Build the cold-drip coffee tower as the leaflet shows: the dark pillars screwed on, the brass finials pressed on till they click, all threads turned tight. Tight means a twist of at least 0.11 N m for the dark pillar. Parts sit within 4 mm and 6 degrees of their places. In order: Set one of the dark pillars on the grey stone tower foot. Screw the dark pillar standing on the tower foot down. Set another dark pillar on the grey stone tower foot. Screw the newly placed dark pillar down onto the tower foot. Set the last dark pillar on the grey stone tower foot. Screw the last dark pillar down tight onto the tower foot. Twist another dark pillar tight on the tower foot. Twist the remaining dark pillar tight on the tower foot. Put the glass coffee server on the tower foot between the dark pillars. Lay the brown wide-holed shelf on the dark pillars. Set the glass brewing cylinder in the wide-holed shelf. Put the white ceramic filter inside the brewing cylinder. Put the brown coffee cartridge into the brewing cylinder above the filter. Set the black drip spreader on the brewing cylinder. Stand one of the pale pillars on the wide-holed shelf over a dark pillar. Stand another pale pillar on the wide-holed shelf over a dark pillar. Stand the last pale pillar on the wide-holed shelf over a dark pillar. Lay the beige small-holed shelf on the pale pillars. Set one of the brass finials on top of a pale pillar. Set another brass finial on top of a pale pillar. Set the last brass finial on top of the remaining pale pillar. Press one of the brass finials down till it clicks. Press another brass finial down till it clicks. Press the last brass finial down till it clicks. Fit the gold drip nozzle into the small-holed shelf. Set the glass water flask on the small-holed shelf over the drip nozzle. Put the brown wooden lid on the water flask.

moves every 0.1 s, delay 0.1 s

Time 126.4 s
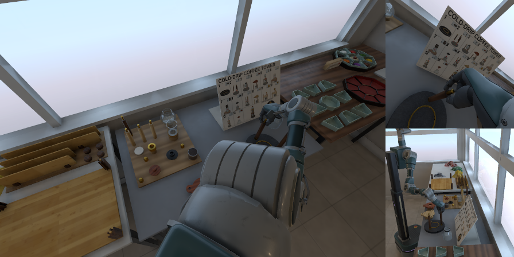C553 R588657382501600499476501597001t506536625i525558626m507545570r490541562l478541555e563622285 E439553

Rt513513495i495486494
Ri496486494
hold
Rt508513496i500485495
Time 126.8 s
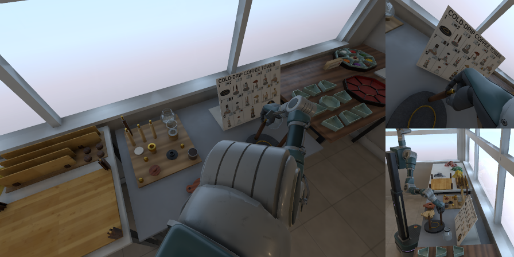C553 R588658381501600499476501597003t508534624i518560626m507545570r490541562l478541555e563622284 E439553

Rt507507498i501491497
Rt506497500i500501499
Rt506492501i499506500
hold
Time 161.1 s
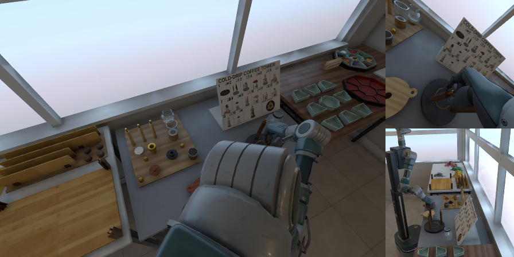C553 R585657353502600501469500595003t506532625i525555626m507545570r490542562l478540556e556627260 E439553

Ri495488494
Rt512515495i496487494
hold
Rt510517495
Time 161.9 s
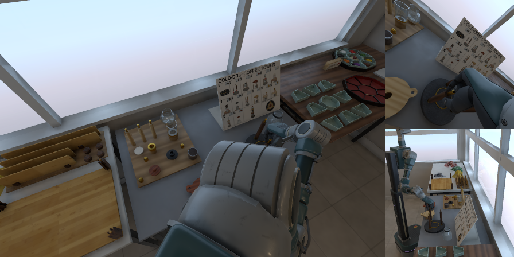C553 R584657353502600501469500595011t516527624i515561626m507545570r490542562l478540556e556628260 E439553

Rt492500500i508501500
Rt487504500i512497500
Rt487507500i513494500
Rt493508500i506492499
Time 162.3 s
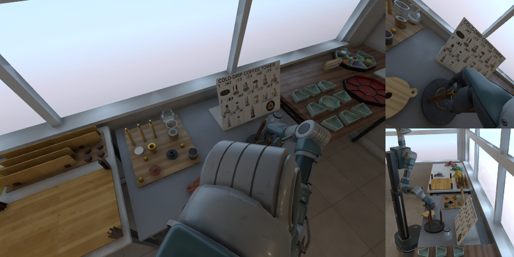C553 R585657353502600501469500595009t504528624i527561626m507545570r490542562l478540556e556628260 E439553

Rt503511500i499489498
Rt510514498i493485495
Rt512514497i493486495
Rt513509498i494490496
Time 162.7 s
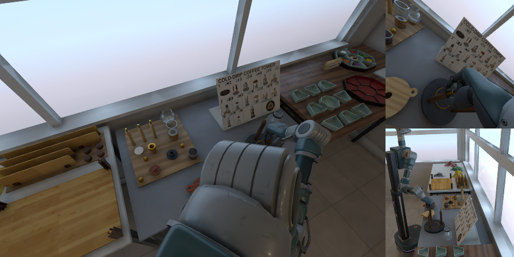C553 R585657353502600501469500595000t504535624i527553625m507545570r490542562l478540556e556628260 E439553

Rt513509498
Ri494490495
Rt513512497
Rt513514496i495488495
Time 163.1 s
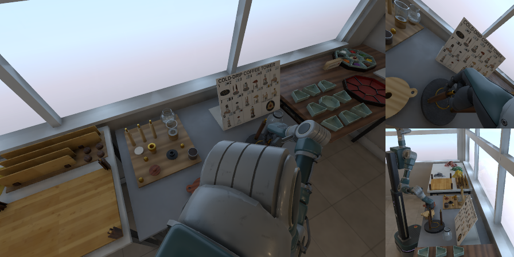C553 R585657353502600501469500595004t507531625i524555626m507545570r490542562l478540556e556628260 E439553

Rt512515495
Ri496487494
Rt510517494
Ri500485494
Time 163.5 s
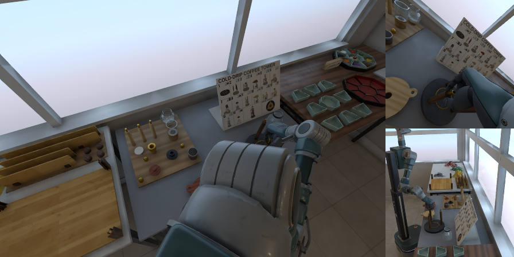C553 R585657353502600501469500595007t513529625i517558626m507545570r490542562l478540556e556628260 E439553

Rt503499499i499503500
Rt502496499i499506500
Rt500496500i500505500
Rt494498500i505503500
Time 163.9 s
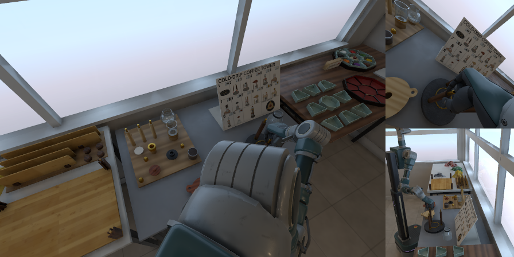C553 R584657353502600501469500595013t516526624i515563626m507545570r490542562l478540556e556628260 E439553

Rt488502500i510498500
Rt486506500i513495500
Rt490508500i509493500
Rt499510500i502491499
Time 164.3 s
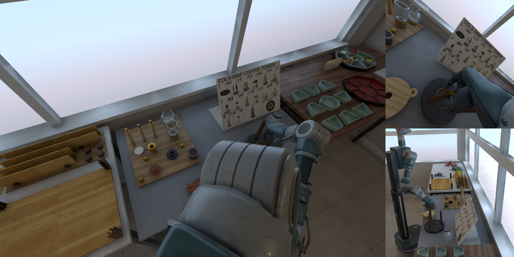C553 R585657353502600501469500595007t502530624i528559626m507545570r490542562l478540556e556628260 E439553

Rt508513499i495487497
Rt512514498i493485495
Rt513509498i494489496
Rt513509498
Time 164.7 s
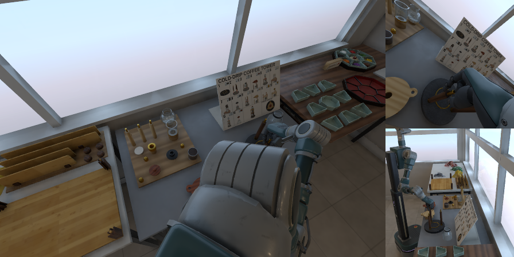C553 R585657353502600501469500595000t504534625i527553625m507545570r490542562l478540556e556628260 E439553

Rt513510497
Ri495489495
Rt513513496i495489494
Rt513514495i495488494
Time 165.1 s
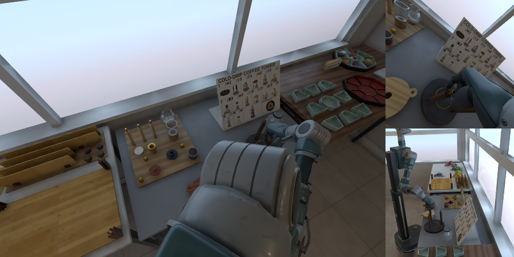C553 R585657353502600501469500595004t507531625i524555626m507545570r490542562l478540556e556628260 E439553

Rt512516495i495487494
hold
Rt509517495
Rt503500499i499502500
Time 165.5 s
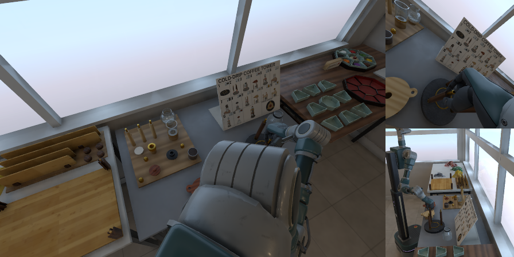C553 R585657353502600501469500595007t515529625i516558626m507545570r490542562l478540556e556628260 E439553

Rt502497499i499505500
Rt501496499i499505500
Rt497497500i503503500
Rt491500500i509500500
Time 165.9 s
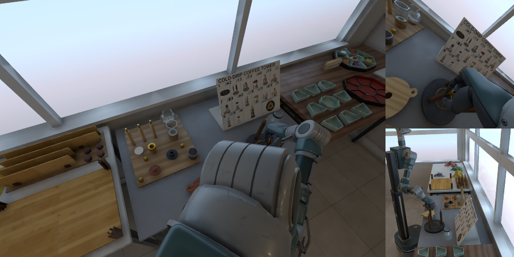C553 R584657353502600501469500595013t516526624i515563626m507545570r490542562l478540556e556628260 E439553

Rt487504500i513496500
Rt487507500i511494500
Rt495509500i505492499
Rt504512499i497489497
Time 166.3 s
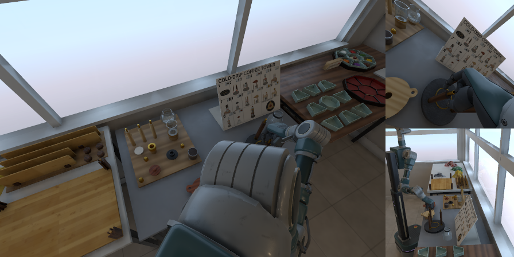C553 R585657353502600501469500595007t502530624i529559626m507545570r490542562l478540556e556628260 E439553

Rt511515498i493485495
Rt513510499i493489497
Rt513509499
Rt513510498i495490496
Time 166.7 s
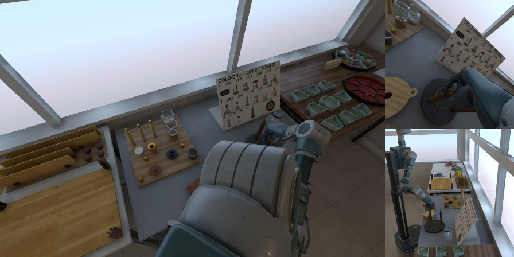C553 R585657353502600501469500595002t505533625i525555626m507545570r490542562l478540556e556628260 E439553

Rt513511497i496489495
Rt513513496i496489494
Rt513514495i495488494
Ri495487494
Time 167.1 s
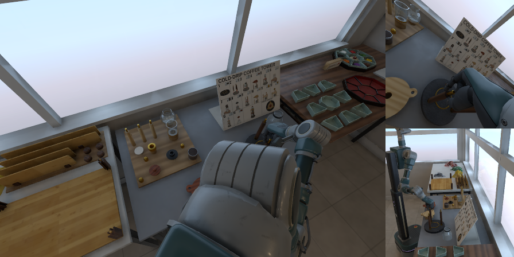C553 R585657353502600501469500595005t508531625i523556626m507545570r490542562l478540556e556627260 E439553

Rt511516495
Rt510517495i499486495
Rt504501499i498501500
Rt503498499i499504500
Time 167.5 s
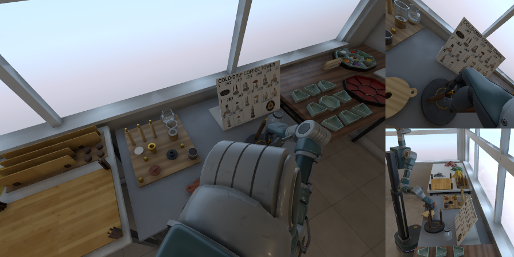C553 R585657353502600501469500595008t515529625i517558626m507545570r490542562l478540556e556628260 E439553

Rt502496499i499505500
Rt499497500i501504500
Rt493499500i506502500
Rt487503500i511497500
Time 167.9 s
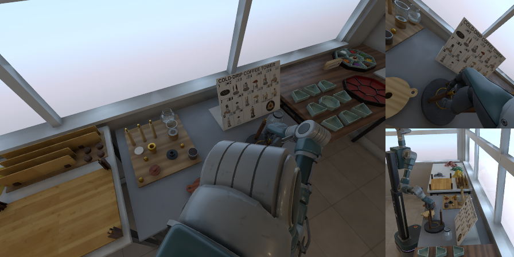C553 R584657353502600501469500595014t516525624i516563626m507545570r490542562l478540556e556628260 E439553

Rt486506500i512494500
Rt492508500i508493500
Rt501510499i500490498
Rt509514499i494486496
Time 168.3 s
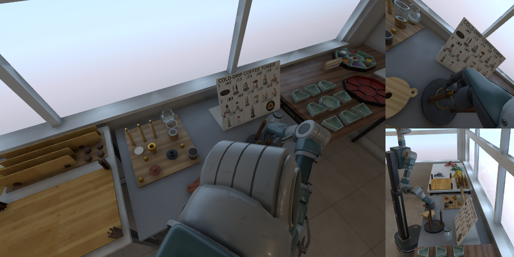C553 R585657353502600501469500595005t502532624i529558626m507545570r490542562l478540556e556628260 E439553

Rt511515498i492485495
Rt512510499i494490496
Rt513509498
Rt513510497
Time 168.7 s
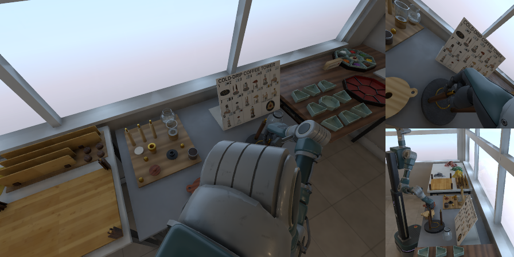C553 R585657353502600501469500595001t505534625i525554626m507545570r490542562l478540556e556628260 E439553

Rt513512496i495489494
hold
Rt512514495i495488494
Rt512516495
